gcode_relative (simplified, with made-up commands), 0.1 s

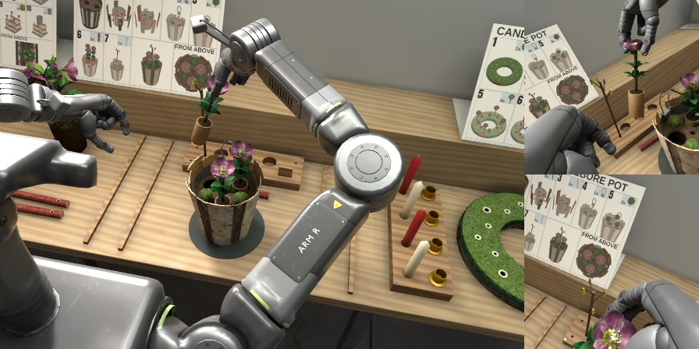R 567 -84 1226, -6 40 -92, 100 7 -4, 29, tips 15 25 124, 24 70 125, 6 68 125, -10 42 58, -22 41 52. L 419 87 1177, 4 -39 -92, -95 28 -16, 22, tips 15 -21 124, 15 -72 125, 6 -43 74, -10 -41 66, -21 -39 59. Base. Camera -194 -288 1796, 68 8 -73, 17 -98 6

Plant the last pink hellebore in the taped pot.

T1 G91 G1 X-18.1 Y-2.3 Z2.4 A-3.2 B-0.9 C0.9 S14.0
T1 M100 (middle) 0.0 -1.1 -0.2
T2 G91 G1 X0.0 Y0.0 Z0.0 A0.0 B0.0 C0.0 S21.7
